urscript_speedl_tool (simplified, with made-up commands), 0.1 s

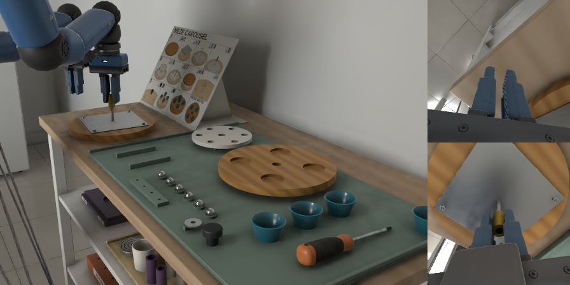R -284 340 1315, 0 100 0, 98 0 -20, 17. L -430 357 1486, 0 100 0, 94 0 -34, 14. Base. Camera 429, 0 34 94, 100 0 0

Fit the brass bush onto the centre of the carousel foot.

right: speedl(in_tool([0.001, 0.000, 0.038, 0.00, 0.00, 0.00]), a=5)
right: rq_move(254)
left: speedl(in_tool([0.000, 0.000, 0.000, 0.00, 0.00, 0.00]), a=5)
left: rq_move(218)
set_base([0.000, 0.000, 0.00])
